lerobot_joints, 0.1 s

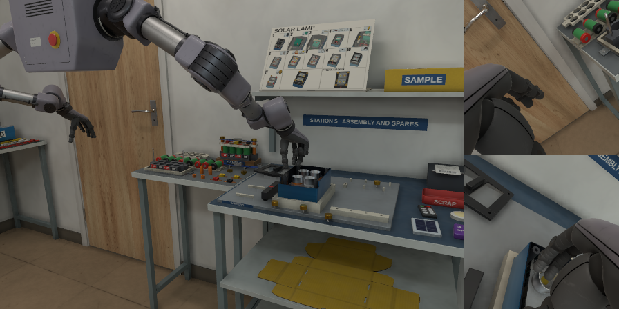R joints -31 62 97 33 -31 40, 376 -584 130, 0 1 -100, 97 -25 0, 41, tips 15 18 124, 23 75 126, 5 75 126, -11 40 66, -27 38 59. L joints -53 51 136 0 -46 51, 274 360 178, 0 0 -100, -100 0 0, 96, tips 15 12 123, 26 -105 124, 5 -106 125, -16 -106 122, -40 -102 103. Torso joints 569. Base. Camera -752 -979 451, 85 47 -23, 48 -88 -3
{"right_j1.pos": -30.5, "right_j2.pos": 61.8, "right_j3.pos": 97.1, "right_j4.pos": 33.2, "right_j5.pos": -30.6, "right_j6.pos": 40.0, "right_grip.pos": 43, "right_thumb_x.pos": 15.4, "right_thumb_y.pos": 18.4, "right_thumb_z.pos": 124.5, "right_index_x.pos": 23.0, "right_index_y.pos": 74.9, "right_index_z.pos": 125.7, "right_middle_x.pos": 5.0, "right_middle_y.pos": 74.7, "right_middle_z.pos": 125.7, "right_ring_x.pos": -11.3, "right_ring_y.pos": 39.9, "right_ring_z.pos": 66.0, "right_little_x.pos": -27.1, "right_little_y.pos": 37.9, "right_little_z.pos": 59.3, "left_j1.pos": -52.6, "left_j2.pos": 51.5, "left_j3.pos": 135.7, "left_j4.pos": 0.5, "left_j5.pos": -45.9, "left_j6.pos": 51.2, "left_grip.pos": 100, "left_thumb_x.pos": 15.0, "left_thumb_y.pos": 12.0, "left_thumb_z.pos": 123.1, "left_index_x.pos": 25.9, "left_index_y.pos": -105.4, "left_index_z.pos": 124.4, "left_middle_x.pos": 5.0, "left_middle_y.pos": -106.2, "left_middle_z.pos": 125.3, "left_ring_x.pos": -16.1, "left_ring_y.pos": -106.4, "left_ring_z.pos": 121.7, "left_little_x.pos": -39.7, "left_little_y.pos": -102.0, "left_little_z.pos": 103.2, "t1.pos": 568.8, "forward.pos": 0.0, "left.pos": 0.0, "turn_left.pos": 0.0}

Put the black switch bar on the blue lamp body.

{"right_j1.pos": -32.5, "right_j2.pos": 65.4, "right_j3.pos": 97.2, "right_j4.pos": 45.2, "right_j5.pos": -25.4, "right_j6.pos": 24.9, "right_grip.pos": 43, "right_thumb_x.pos": 15.5, "right_thumb_y.pos": 18.4, "right_thumb_z.pos": 124.5, "right_index_x.pos": 23.5, "right_index_y.pos": 75.5, "right_index_z.pos": 125.7, "right_middle_x.pos": 5.0, "right_middle_y.pos": 74.6, "right_middle_z.pos": 125.8, "right_ring_x.pos": -11.5, "right_ring_y.pos": 39.9, "right_ring_z.pos": 65.3, "right_little_x.pos": -27.4, "right_little_y.pos": 37.8, "right_little_z.pos": 59.4, "left_j1.pos": -52.6, "left_j2.pos": 51.5, "left_j3.pos": 135.7, "left_j4.pos": 0.4, "left_j5.pos": -45.9, "left_j6.pos": 51.2, "left_grip.pos": 100, "left_thumb_x.pos": 15.0, "left_thumb_y.pos": 11.9, "left_thumb_z.pos": 123.1, "left_index_x.pos": 25.9, "left_index_y.pos": -105.4, "left_index_z.pos": 124.4, "left_middle_x.pos": 5.0, "left_middle_y.pos": -106.2, "left_middle_z.pos": 125.3, "left_ring_x.pos": -16.1, "left_ring_y.pos": -106.3, "left_ring_z.pos": 121.7, "left_little_x.pos": -39.7, "left_little_y.pos": -102.0, "left_little_z.pos": 103.2, "t1.pos": 568.8, "forward.pos": 0.0, "left.pos": -0.1, "turn_left.pos": 0.0}
